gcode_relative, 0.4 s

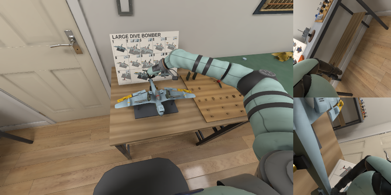R 602 -133 921, 44 2 -90, 4 100 4, 1, tips 13 29 105, 13 47 106, 6 38 53. L 147 555 903, -21 -1 -98, -15 -99 5, 81, tips 13 10 103, 18 -89 104, 3 -90 105. Base. Camera 147 -14 1339, 59 -13 -80, -18 -98 3

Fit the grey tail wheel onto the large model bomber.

T1 G91 G1 X0.3 Y-0.5 Z0.1 A0.0 B0.0 C0.0 S8.7
T1 M100 (thumb) 0.3 -8.6 -0.2
T1 M100 (index) -1.2 9.7 -0.4
T1 M100 (middle) 0.0 0.0 1.1
